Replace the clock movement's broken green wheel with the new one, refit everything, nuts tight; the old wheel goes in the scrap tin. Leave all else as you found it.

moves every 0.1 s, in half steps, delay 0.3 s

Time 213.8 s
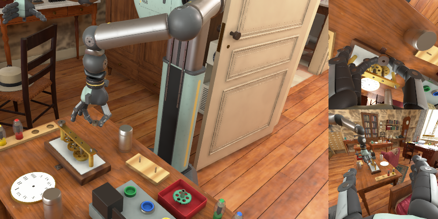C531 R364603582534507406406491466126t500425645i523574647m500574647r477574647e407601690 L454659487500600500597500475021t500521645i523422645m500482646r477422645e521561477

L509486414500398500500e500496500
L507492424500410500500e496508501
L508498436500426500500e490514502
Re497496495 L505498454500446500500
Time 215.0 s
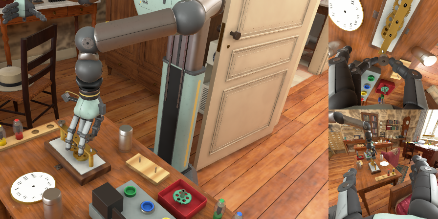C531 R364603582534507406406491466126t500425645i523574647m500574647r477574647e407601690 L456651455500600500543500590021t500521644i523422645m500482646r477422645e523557477

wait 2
L504516499
L504534499
L504538499
L504530501e488510502
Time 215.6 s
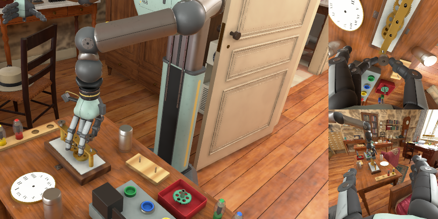C531 R364603582534507406406491466126t500425645i523574647m500574647r477574647e407601690 L456651455500600500543500590021t500521644i523422645m500482646r477422645e523557477

L504520501e490506502
L502512500
L502510500
L502510500
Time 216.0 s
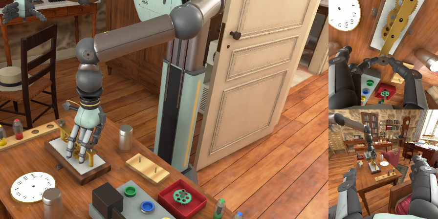C531 R364603582534507406406491466126t500425645i523574647m500574647r477574647e407602690 L456659455500600500543500590021t500521644i523422645m500482646r477422645e522560477

hold
hold
hold
L504500501500508500500
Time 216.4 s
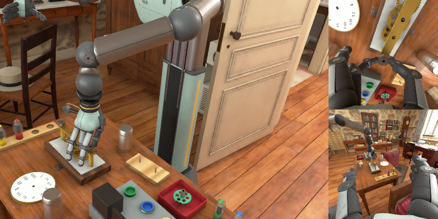C531 R364603582534507406406491466126t500425645i523574647m500574647r477574647e407602690 L456661455500600500543500590021t500521644i523422645m500482645r477422645e521562477

L504500501500522500500
L504500501500554500500
L504500501500586500500
L504500501500604500500e485480506
L504500501500606502500
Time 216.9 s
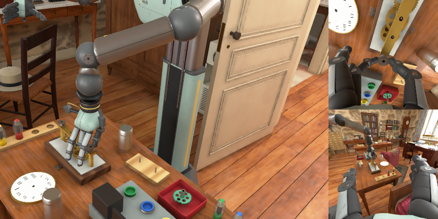C531 R364603582534507406406491466126t500425645i523574647m500574647r477574647e407602690 L456661455500600500549500587021t500521644i523422645m500482645r477422645e521562478

L504500501500606502500
L504500501500606500500
L504500501500606500500e487494506
L504500499500608500500e491500503
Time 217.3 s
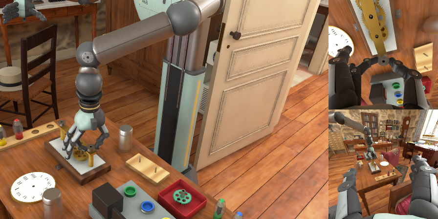C531 R364603582534507406406491466126t500425645i523574647m500574647r477574647e407601690 L456661455500600500594500535021t500521644i523422645m500482646r477422645e520557478

L504498499500606500500e494502501
L504498499500606502500e496502501
Re496498497 L504500499500606502500e496504501
L504500499500606500500e491504503
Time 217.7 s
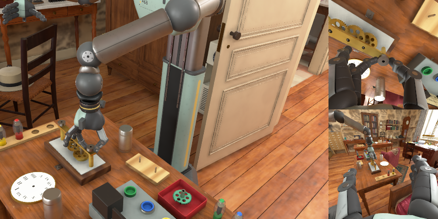C531 R364603582534507406406491466126t500425645i523574647m500574647r477574647e407602690 L456661455500600500590500457021t500521644i523422645m500482646r477422645e519555479

L504498499498604500500
L504498499500606502500e495504503
Re496496497 L504498499500606502500e498510500
L504498499500606502500
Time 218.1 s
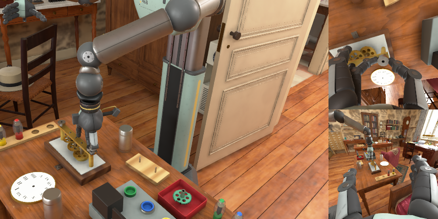C531 R364603582534507406406491466126t500425645i523574647m500574647r477574647e407602690 L456661455500600500533500406021t500520644i523422645m500482646r477422645e519555479

L505500497498606502500e491504505
L503498496498606502500e496510501
L503498496498606500500
L503500496498606502500e493500503
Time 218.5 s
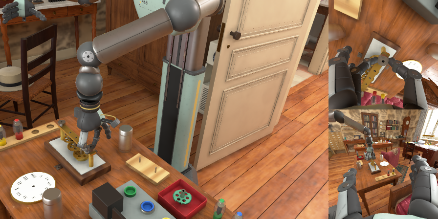C531 R364603582534507406407491466126t500425645i523574647m500574647r477574647e407601690 L456661455500600501448500415021t500520644i523422645m500481646r477422645e519555479

L503498496500606502500e498504500
L505498497500606502500e495504503
L503498496500606502500e496504501
L503498496498606502500e496500501
